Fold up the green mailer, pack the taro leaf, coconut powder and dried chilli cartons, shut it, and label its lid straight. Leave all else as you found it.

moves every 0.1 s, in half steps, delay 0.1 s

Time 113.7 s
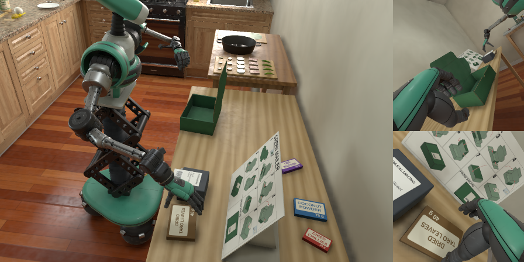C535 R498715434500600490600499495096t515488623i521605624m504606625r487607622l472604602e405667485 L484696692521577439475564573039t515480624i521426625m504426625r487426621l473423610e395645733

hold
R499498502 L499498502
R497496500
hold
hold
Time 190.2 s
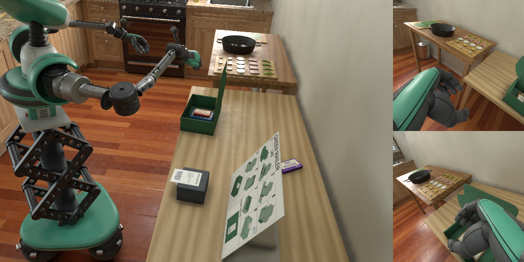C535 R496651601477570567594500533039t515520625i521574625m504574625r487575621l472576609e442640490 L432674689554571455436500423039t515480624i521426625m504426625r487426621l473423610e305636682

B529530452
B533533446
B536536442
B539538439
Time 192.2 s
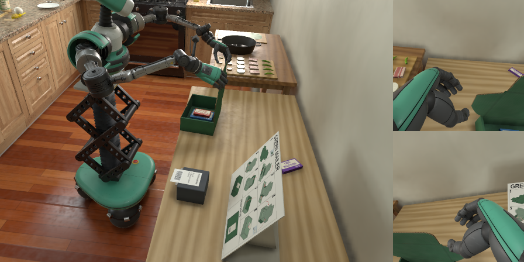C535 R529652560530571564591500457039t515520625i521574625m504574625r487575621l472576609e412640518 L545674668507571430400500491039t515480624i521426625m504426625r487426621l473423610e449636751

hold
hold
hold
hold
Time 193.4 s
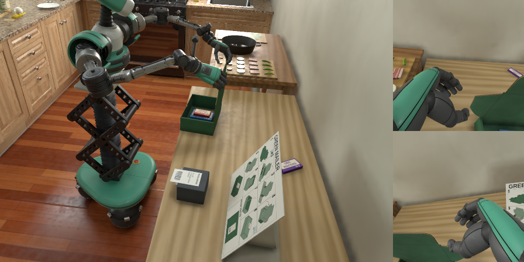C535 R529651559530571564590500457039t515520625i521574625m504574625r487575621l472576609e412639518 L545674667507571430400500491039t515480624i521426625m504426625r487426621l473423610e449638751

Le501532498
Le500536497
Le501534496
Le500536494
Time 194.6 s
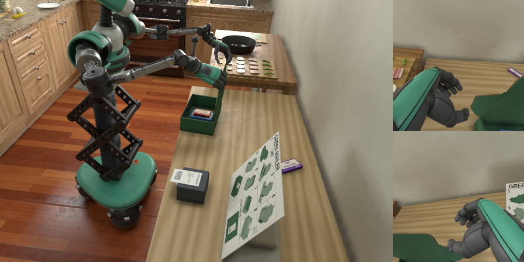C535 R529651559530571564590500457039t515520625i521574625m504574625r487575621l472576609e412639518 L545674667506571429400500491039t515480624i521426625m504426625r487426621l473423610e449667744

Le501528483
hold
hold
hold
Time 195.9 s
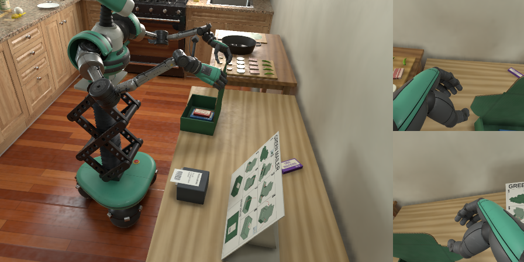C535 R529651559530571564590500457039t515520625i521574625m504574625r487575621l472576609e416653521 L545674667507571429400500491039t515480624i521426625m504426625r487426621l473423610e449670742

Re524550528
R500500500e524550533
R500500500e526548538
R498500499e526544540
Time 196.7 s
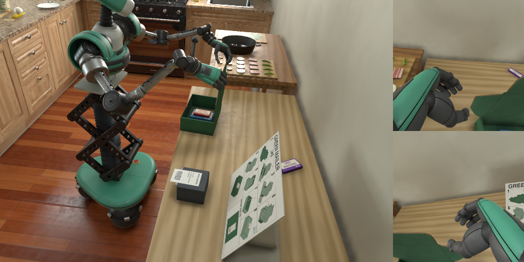C535 R529652559530571564591500458039t515520625i521574625m504574625r487575621l472576609e424670532 L545674667507571429400500491039t515480624i521426625m504426625r487426621l473423610e449670742

R483586477500506500500 L522500456500510500500
R479608469500506500500 L518500463501508498500
R481600470500504500500
R486560486 L500500500500500500500
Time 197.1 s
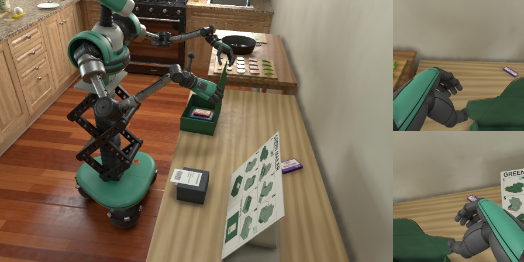C535 R525672554532570563589500454039t515520625i521574625m504574625r487575621l472576609e413679531 L548674660503571430400500496039t515480624i521426625m504426625r487426621l473423610e454671736

R494520498 L497500503
R499500502
hold
R502500501t500504500i500498500m500498500r500497500l500498500 L500502497t500497500i500502500m500503500r500503500l500501500
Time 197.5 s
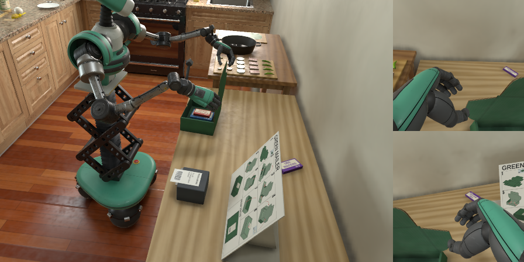C535 R524674553532571563589500454039t515520625i521574625m504574625r487575621l472576609e411680531 L548675661503571429400500496039t515480624i521426625m504426625r487426621l473423610e454671736

R505508510t500510500i500492500m500493500r500492500l500492500 L501510490t500492500i500507500m500508500r500508500l500506500
R510518519t500506500i500489500m500489500r500488500l500489500 L501518480t500489500i500511500m500511500r500511500l500510500
R512524523t500505500i500490500r500495500l500495500 L502524476t500496499i500501500m500501500r500505500l500507500
R515526523500502500500t500504500i500495500m500496500r500495500l500495500 L505524475t501484495i500507498m500504498r500504500l500506499
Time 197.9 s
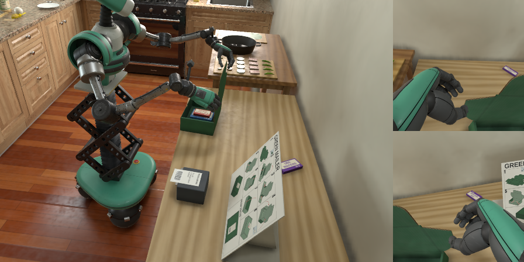C535 R526678557532571563589500454022t515527625i521564625m504564625r487565622l472567609e412682532 L548678657503571429400500496021t515471624i521435625m504435625r487435622l473432610e455673734

R513524524t500505499i500499500m500501500 L504524477t500498500i500503500m500503500r500502500
R512524523t501516495i500494498m500498499 L502522476t501492498i500506499m500504499l500503500
R512524523t500501499i500499500m499500500 L501522474500498500500t502484494i499510497m500506498
R510522522t501509497i500494498m500497499 L502522476t500503502i500500501m500501501
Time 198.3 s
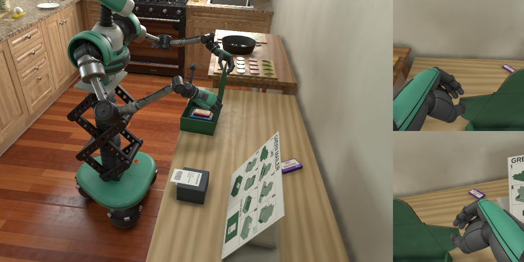C535 R529683562533571563589500454008t516538622i521559624m504563624r487563622l472565609e413684535 L549683652503571429400500495007t516461621i521440624m504438624r487437622l473435609e456675731

R507514514t501513496i500492498m500496499 L502514486t500498500i500501500m500501500
Rt500497501i500501500m500501500 Lt501492497i500506498m500504499r500504500l500504500
Rt500501500i500499500m500499500r500495500l500496500 Lt499507502i500498501m500499501r500501500l499500500
Rt499489504i500505502m500500502r500497500 Lt499509503i500497502m500501501r500502500l500503500
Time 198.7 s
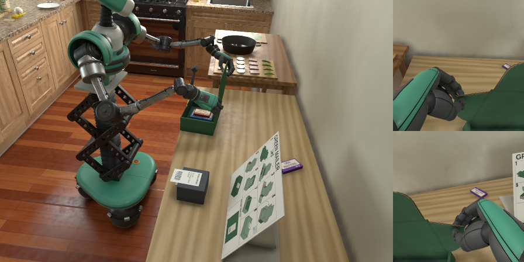C535 R530685563533571563589500454006t516539622i521558624m504562624r487562622l472564609e414685536 L549685650503571429400500495002t516458621i521443623m504440624r487439622l473437610e456676730

Rt499492502m500497501r500495500l500494500 Lt499502501i500497501m500500501r500503500l500503500
Rt499493502i500504501m500497501r500495500l500494500 Lt502480493i500509497m500506498r500505500l500505500
Rm500495500r500495500l501494500 Lt504465483i499518493m501509496
Rm500495500r500495500l501494500 Lt500505502i500501501m500504500r500504500l500505500
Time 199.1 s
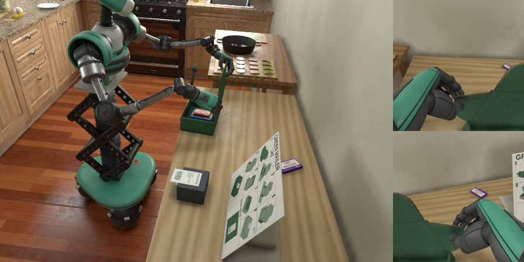C535 R530685563533571563589500454013t515532624i521561625m504558626r487556622l472557610e414685536 L549685650503571429400500495000t515456621i521444624m504441625r487443622l473441610e456676730

Rm500494500r500495500 Lt501500500i500499500m500503499r500501500l500501500
Rm500494500 Lt502486494i500508497m500507497
Rt501508498i500497499m500498499r500499499l500502500 Lt505469483i499515493m501509496
Rt502523492i500489496m500496496r500501500 Lt505470482m501509495
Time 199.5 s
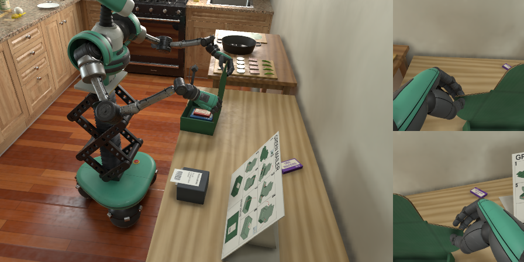C535 R530685563533571563589500454011t515531624i521562625m504553626r487552622l473553610e414685536 L549685650503571429400500495000t515457622i521444624m504441625r487444622l473443610e456676730

Rt504535484i499482493m501493495 Lt505471483i499516493m501512495r500502500l500502500
Rt504533483i499483493m501490494r501497499 Lt505472484
Rt504529485m501486493r502492496l500499500 Li500518492
Ri499486494m500485492r502491496l500498500 Lt505472484m500513494
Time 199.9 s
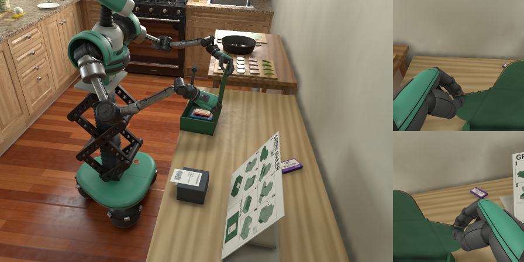C535 R530685563533571563589500454000t515542622i521554623m504555625r487553622l473555610e414685536 L549685650504571429400500495000t515455621i520444624m505442625r487445622l473444610e456676730

Ri499485494m501484493r501493497 Li499519492r500502500l500501500
Rt504530484l500498500
Rr501496498
hold
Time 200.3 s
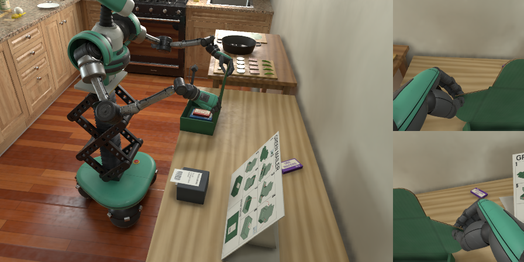C535 R530685564533571563589500454000t515541622i518553623m501552625r488550620l473553610e414685536 L549685650504571429400500495000t516455621i519444624m504442625r487447622l473445610e456676730

R497502500500502500500t504529485i502487494m504489494r501497499 L497500500500498500500t504474486i500516493m501511495
R487502502500516500500t503523490i502490496m504491495r500499500 L486500501500484500500t503480490i501513495m501509496
R477502509500528503500t502518492i502493497 L475502502500472500500t502484493i501511496m500508497
R471500512502534501500t501515494i501494498 L467502501500466500500t502486494i501509496
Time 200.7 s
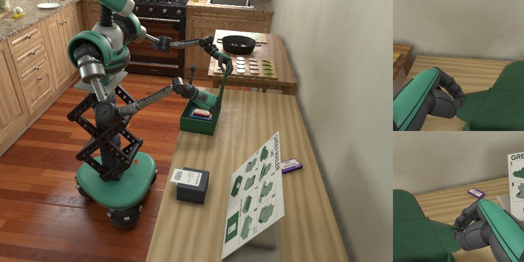C535 R528685564539571559584499445000t515540623i520553623m505553626r488551621l473552610e411687536 L547685650511571430401501485000t515456622i521444625m504442626r487447622l473445610e454677732

R473502516502536501500t500513495i500496498m500491495 L466502497499464502500t502488495i499508497m500508497
R475502521502536501500t500512496i500497499 L467504493500464503500t502489496i499506498m501507497
R474502525502536501500t501511496i500498499 L467504490500464503500t502490496
R473504529502536501500 L465506486499464502500t502491497i500506498
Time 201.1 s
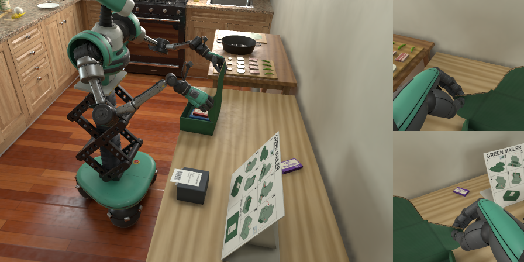C535 R522685566553571546566500425000t515540623i521553623m505554626r487552622l473552610e408692539 L540685650529571436409500459000t515456622i520444625m504441626r487447622l473445610e451681731

R476504532503536500500t501510497i500498500m500492496 L464506480500464500500i500506498
R477504536501536498500t500509497 L464508477500464500500t502492497
R479506537501536498500i499498499e516518537 L464510475497464500500m500506497e506522458
R479510537504536498500t500508497i499497498r500499500e517518538 L464512472496464499500i500506498e508520454
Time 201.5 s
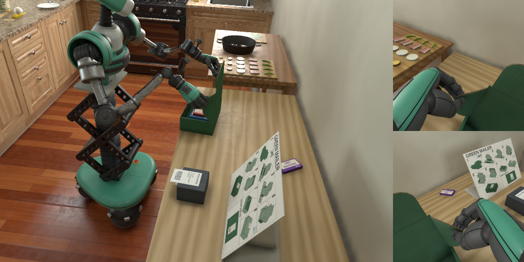C535 R517685572564570531544499410000t516540623i521554624m504553625r488549621l473552610e410696546 L533685647546570446423501436000t516457622i521444625m504442625r487447622l473445610e451687724

R479512540504536495500 L465516470497466497500t501492497m500505498
R478518542504534493500i500496498r500501501 L465520470494468495500
R475522539505532488500r501500500 L464524472491468492500m500504499
R472528534504528483500 L461532478489472488500
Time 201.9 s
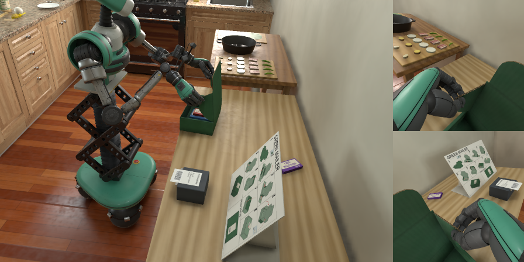C535 R512688580575565515520500402000t516540623i521555624m505552625r488550621l473552610e411701556 L526688643562565456442500419000t516457623i521443625m504443625r487447622l473445610e450692714

R471534528502520479500 L462536483489480482500
R469540521505510473500t498508497i500496499m500495498r499500500 L464542493487490476500
R468546513504504467500e429514482 L466548500482496472500e453520536
R469548505503502466500e428508476 L471548507482498472500
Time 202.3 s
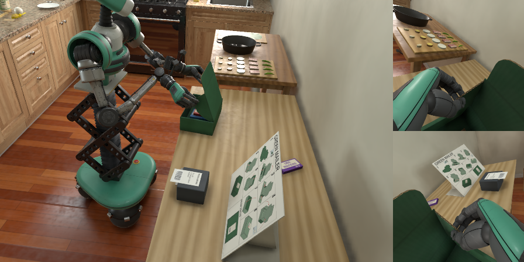C535 R505694583588548508509500400000t516539623i521554624m504552625r488549621l473552610e400705556 L518694642577548457451500413000t517457623i521443625m504444625r487447622l473445610e442698716

R473544504503502466500e437504481 L476546506483498470500
R479544503504504464500 L481544507483498470500
R483542501504504467500 L484540507485498471500
R489528501503502481500 L490528505490498481500
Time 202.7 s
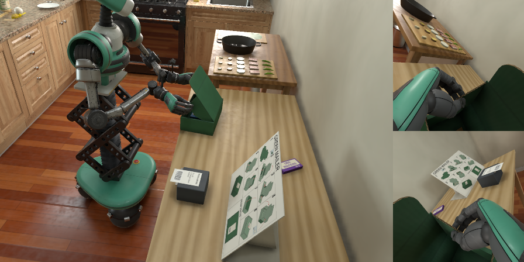C535 R500701584597523506507500400000t516538624i521553623m504553626r487549621l473552610e389706554 L514702644585524454452500412000t516458623i521444625m504444625r487447622l473445610e434700722

hold
R501506498500500500500 Lt500489496i499504499m500502499
hold
R501504498t499507498i500499500m500496498 Lt500485494i499506498
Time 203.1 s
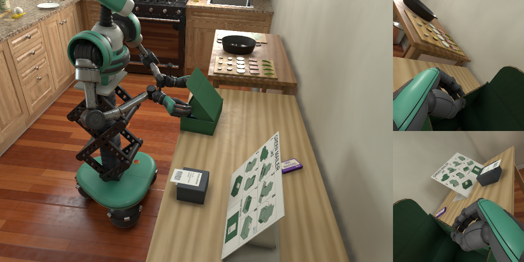C535 R500703584598521506507500400000t516538624i521553623m504552625r487549621l473552610e388706554 L513703644586520454453500412000t516459623i521445625m504444625r487447622l473445610e433701722

Rt500503499m500499499 Lt502474487i499512494m501506497
Rt500499500i500501500m500501500l500501500 Lt504466480i499517491m501509495
Rt500499500m500502500r500502500l500502500
R503502500500500500500t500499500i500503500m500502500r500503500l500503500 Lt504466480i500518492m500510496r500501500l500501500
Rt500498499i500503500m500503500r500504500l500503500
Rt500497499i500504500m500504500r500504500l500504500
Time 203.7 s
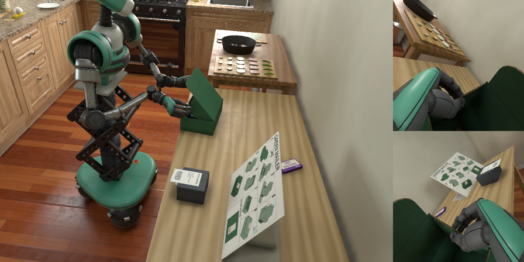C535 R500703583598521506506500400004t516535624i521554623m504554625r487551621l473554610e387706554 L513703643586520454453500412000t516457623i519445624m504444625r487447622l473445610e433701722

Rt500497499i500501500 Lm501510495
Rt500498500
R500500500i500501501m500505500r500506500l500505500
R496500502t499497501i500506501m500507500r500510501l500507500
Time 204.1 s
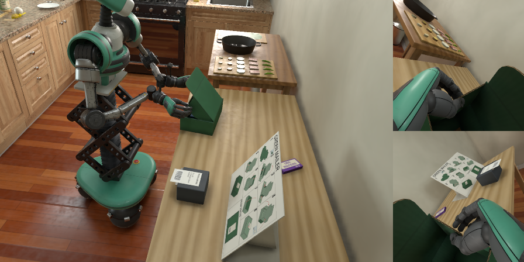C535 R500703584598521506507500400010t516532623i521556623m504558625r487555621l473558610e388706554 L513703644587520454453500412000t515457623i517445624m504444625r487448622l473446610e433701722

R474498506t499495501i500509502m500508500r500510501l499511500
R452494504t499497501i500506501m500504500l500506500
R445482472t500493501i500509501m500507500r500508500l500508500e457478458
R452468439497498500500t500498500i500503500m500502500r500503500l500502500e453460431
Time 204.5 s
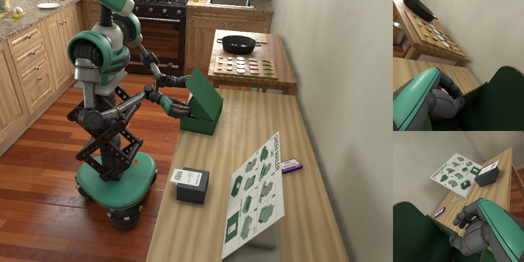C535 R493702584598521507507500400022t515528624i521564625m504566625r487565622l472568610e381704550 L513703644587520454453500412000t515457623i517445624m504444625r487448622l473446610e433701722

R468460426492494504500t500493500i500507500m500507500r500507500l500507500e459444418
R483456433485488506500t500499500i500501500m500501500r500501500l500501499e470432417
R498458459478482508500t500494500i500506500m500506500r500506500l500506499e487434429 Lt505467480i503519491
R510466482474480509500t500490500i500510500m500509500r500510500l500509500e500444445
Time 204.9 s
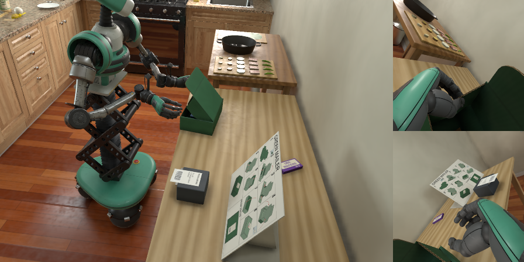C535 R487695570597524510511494401033t515523625i521570625m504571625r487571622l472573610e375694537 L513703644587520454453500412000t515457623i517445624m504444625r487448622l473446610e433701722

R518472494471478509500t500489500i500511500m500511500r500511500l500511500
R518474500470478511500t500499500i500501500m500499500r500501500l501500500
R519474503470478511500t500498500i500501500m500501500r500501500l500501500
R520476504470476511500t500498500i500501500m500501500r500501500l500502500
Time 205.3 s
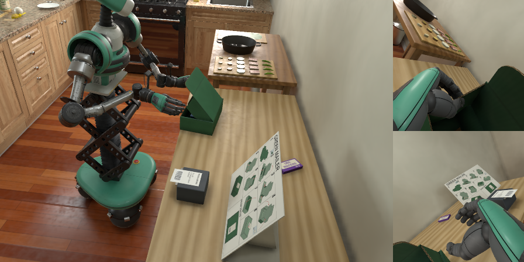C535 R490688568591535520530473409048t515515625i521578625m504578625r487579622l473580609e377681525 L513703644587520454453500412000t515457623i517445624m504444625r487448622l473446610e433700722

R522476505471476509500t500494500i500506500m500506500r500506500l500506500
R522476505471476509500t500499500i500501500m500502500r500501500l500501500
R520474504470476511500t500497500i500503500m500503500r500503500l500503500
R520474504470478511500i500502500m500502500r500502500
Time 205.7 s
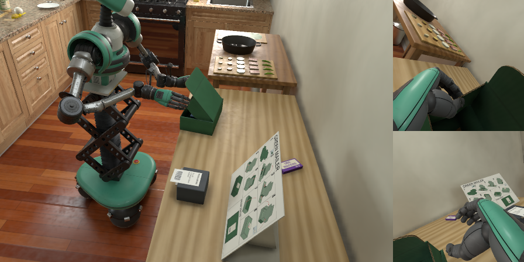C535 R494683570584547527549458424054t515512625i521581625m504582625r487582622l473584609e379671519 L513703644587520454453500412000t515457623i517445624m504444625r487448622l473446610e433700722

R520476507471478509500t500497500i500503500m500503500r500503500l500503500
R522476505471476509500
R522476505470476511500t500498500i500502500r500502500l500501500
R520476507470478511500m500502500l500501500 Lt504467480i503520491m501509496
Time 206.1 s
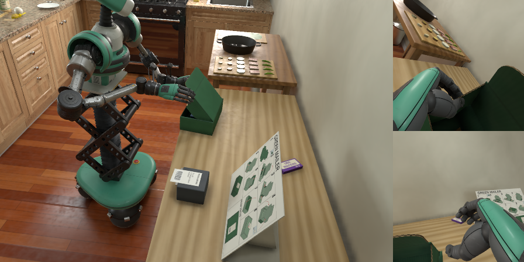C535 R499679571575560529564447444060t515510625i521584625m504584625r487585622l473587609e382663515 L513703644587520454453500412000t515457623i517445624m504444625r487448622l473446610e433700722

R520476507470478511500
R520476507471476509500t500498500i500502500m500502500r500502500l500501500
R520474507471476509500l500501500
R520476507470478511500t500497500i500503500m500502500r500503500l500502499
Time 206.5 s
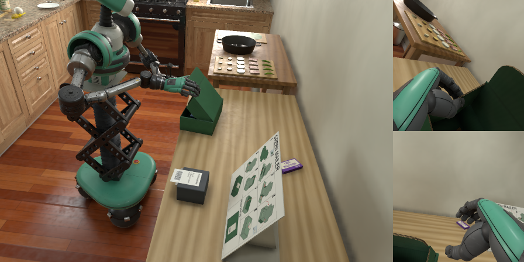C535 R502675572566570527575443465062t515508625i521585625m504586625r487586622l472588609e385659514 L513703644587520454453500412000t515457622i518444624m504444625r487448622l473446610e433700722

R521476510470478511500i500502500m500502500
R522478511470476511500
R522478514471476512500
R522478521471476512500
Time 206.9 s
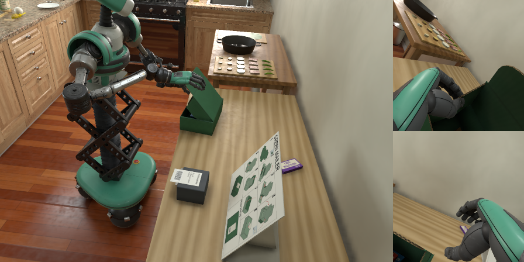C535 R507669574554582520584445495067t515506625i521588625m504588625r487589622l473587610e394657515 L513703644587520454453500412000t515457622i518444624m504444625r487448622l473446610e433701722

R524478533471476512500
R525482550474476512500
R525490576482480511500 L503502500503500505500
R521496599490484512500e594512543 L503500500504500508500
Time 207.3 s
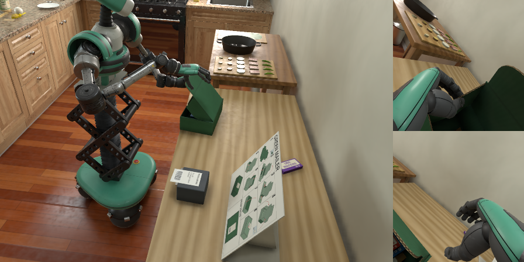C535 R511666580545589513587454518068t515506625i521588625m504588625r487589622l473587610e405658518 L513703644587520454453500412000t515457622i518444624m504444625r487448622l473446610e433701722

R520500609494488510500 L503498500505502510500
R521502612497490510500 L503498500505502510500
R519502611497490510500 L503498500505500510500
R518502609497490510500 L503498500504500508500
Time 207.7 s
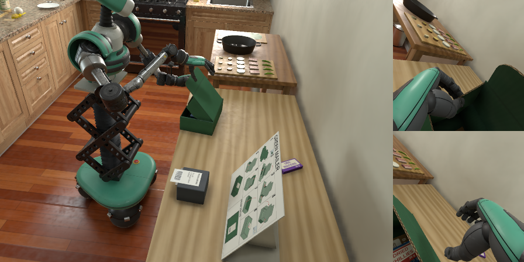C535 R516666606534593512588464530068t515506625i521588625m504588625r487589622l473587610e430661533 L513703644585527455453500412000t515457622i518444624m504444625r487448622l473446610e434701721

R516504605497490510500
R510508600498492509500e557490566 L500500500500502503500
R495512577499496504500
R482518553
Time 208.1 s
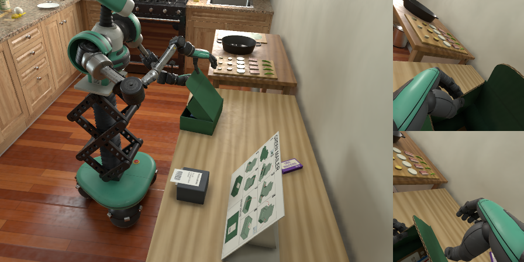C535 R518668628527596511588471537068t515506625i521588625m504588625r487589622l473587610e442660546 L514702644584530455453500412000t515457622i518444624m504444626r487448622l473446610e435700721

R473526535
R469532524
R469542515
R474550509t504498500
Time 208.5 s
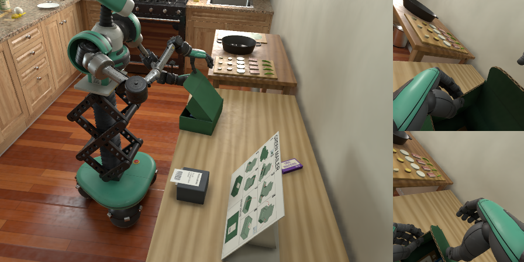C535 R512673635527596511588471537066t512507625i521588625m504588625r487589622l473587610e442664548 L513703644584531455453500412000t514456622i518444624m504443626r487448622l473446610e434700721

R485556503
R496562499t504495500
R507560498t504495500
R514552496
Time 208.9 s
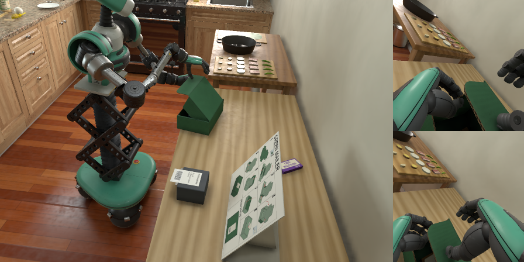C535 R510684635527596511588471537065t514508624i521588625m504588625r487589622l473587610e439669547 L514703644584531455453500412000t513456622i518444624m504443626r487448622l473446610e434700721

R504520498t503495500
R496486499
R493480499i500499500
hold
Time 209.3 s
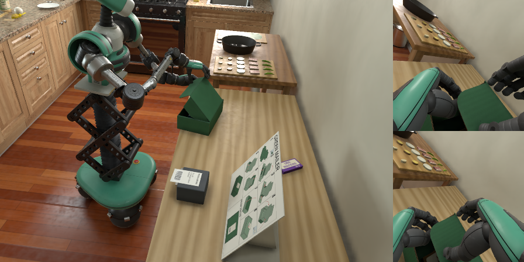C535 R510685636527596511588471537070t518504625i521589625m504588625r487589622l473587610e439669547 L514703644584530455453500412000t514456622i518444624m504443626r487448622l473446610e435700721

Rt499499500
R501500498t498499499
hold
Rt497500500 Li501520491m500511495
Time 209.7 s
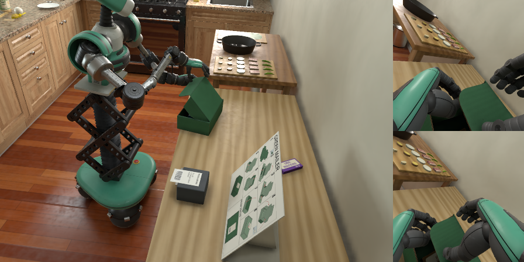C535 R510685636527596511588471537070t517503624i521588625m504588625r487589622l473587610e439669547 L514703644584530455453500412000t514456622i518444624m504443626r487448622l473446610e435700721

Rt497501500
L497500500i500518492m500510495
Rt497501500 Li496513494m501509495
Rt497501500
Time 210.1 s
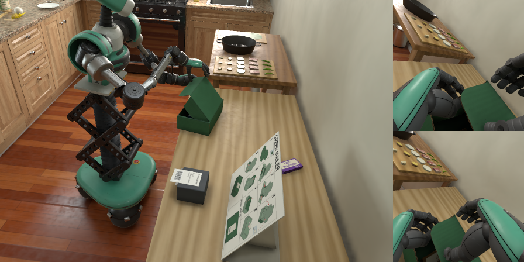C535 R510685636527596511588471537069t516504624i521588625m504588625r487589622l473587610e439669547 L514703644584531455453500412000t516457623i524445625m503444626r487448622l473446610e434700721

Rt497502500 Li498516492
hold
Lt501483492i500509497m500505498
Lt501500500i501501500m500501500
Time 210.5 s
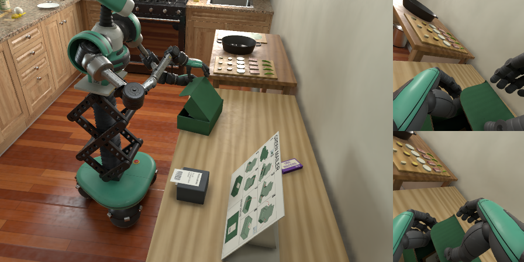C535 R510685635527596511588471537069t515505624i521588625m504588625r487589622l473587610e439669547 L514703644584530455453500412000t515456622i519443624m504443626r487448622l473446610e435700721

Lt501501500i501499500m500499500r500499500l500499500
Rt498502501 Lt500501500i501498500m500498500r500498500l500498500
Lt500501499i501498500r500497500l500497500
Lt500502499i501497500m500497499r500496500l500496500
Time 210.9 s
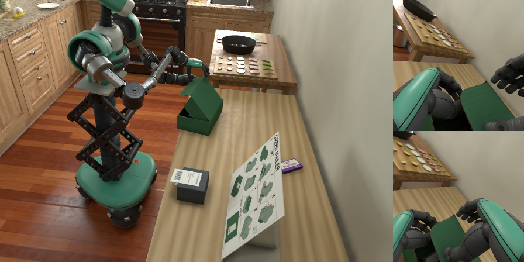C535 R510685636527596511588471537068t515505625i521588625m504588625r487589622l473587610e439669547 L513703644584531455453500412003t515459623i521441625m503441626r487447622l473444610e434700721

Rt498502500 Lt500508500i500496500m500496499r500491500l500494500
Lt500508502m500497500l500494500
Lt500507502i500499500l500494500
hold
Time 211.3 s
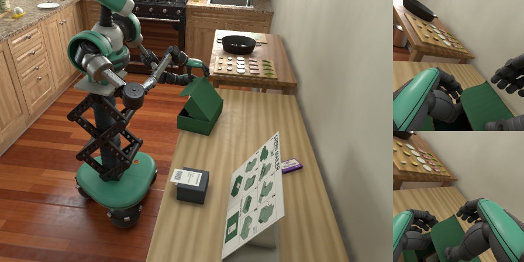C535 R510685636527596511588471537068t515505625i521588625m504588625r487589622l473587610e439669547 L513703644584531455453500412014t515467624i521437625m503437625r487438622l473437610e434700721

L489498504t500506501i500496501m501496500r500495500l500494500
L464498511
L459494533t500506500i500495500m500495499r500495500l500495500e479488540
Rt498502499 L473488563t500509500i500492500m500492500r500492500l499491500e480470567
